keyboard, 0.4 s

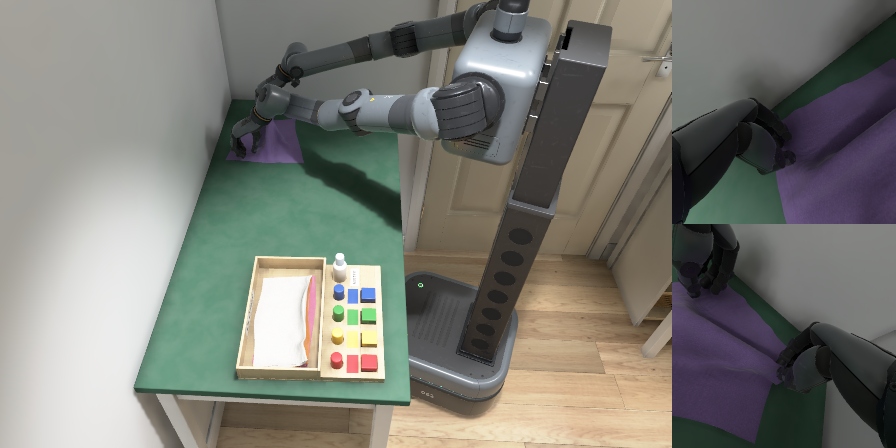R -224 1014 1504, 1 100 0, -100 1 -2, 0, tips 17 46 121, 25 58 124, 6 57 124, -13 53 121. L -275 1029 1321, 4 100 0, 100 -4 -4, 16, tips 17 -32 124, 25 -66 126, 6 -63 126, -14 -62 121. Base. Camera 1051, 0 72 69, 100 0 0

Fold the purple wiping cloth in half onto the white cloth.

L> a3 f18 s9 q1 l1 x2 index -1 6 -1 middle 0 4 -1
